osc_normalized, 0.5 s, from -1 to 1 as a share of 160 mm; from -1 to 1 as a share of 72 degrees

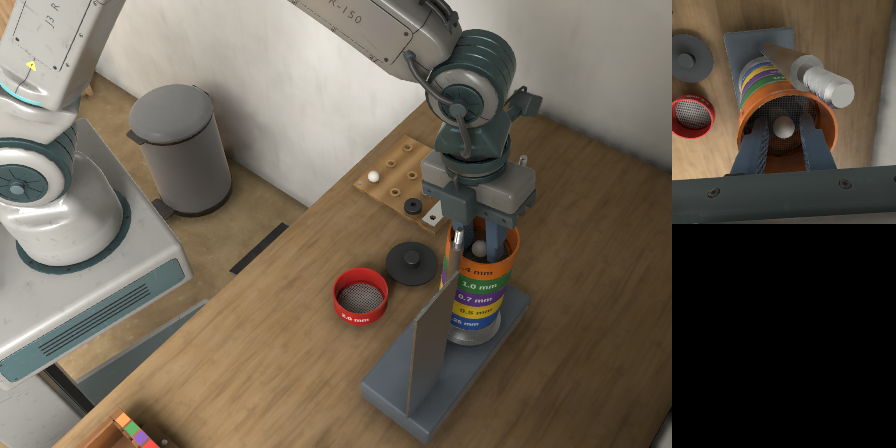R 423 -439 221, 4 -19 -98, 21 -96 19, 28. Base. Camera 58 -698 822, 33 51 -79, 80 -60 -5

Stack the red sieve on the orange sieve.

[-0.005, 0.021, 0.092, 0.000, 0.000, 0.000, 0.54, 0.000, 0.000, 0.000]
